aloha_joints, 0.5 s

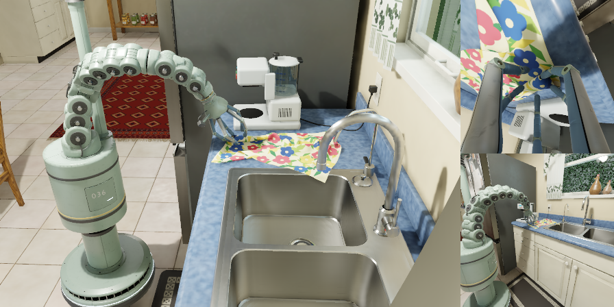R joints -65 9 21 17 -26 17 -87, 467 456 960, 20 47 -86, -69 69 21, 62, tips 0 -37 191, 21 -7 191, 22 30 192, -22 30 191, -35 -11 191. Torso joints 12. Camera 1551 -505 1707, -66 56 -49, 66 75 -2
[-1.143, 0.161, 0.374, 0.291, -0.461, 0.296, -1.523, 0.34, 0.000, -0.037, 0.191, 0.021, -0.007, 0.191, 0.022, 0.030, 0.192, -0.022, 0.030, 0.191, -0.035, -0.011, 0.191, 0.012]

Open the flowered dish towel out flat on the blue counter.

[-1.172, 0.175, 0.374, 0.273, -0.436, 0.303, -1.539, 0.34, 0.000, -0.037, 0.191, 0.021, -0.007, 0.191, 0.022, 0.030, 0.192, -0.022, 0.030, 0.191, -0.035, -0.012, 0.191, 0.012]
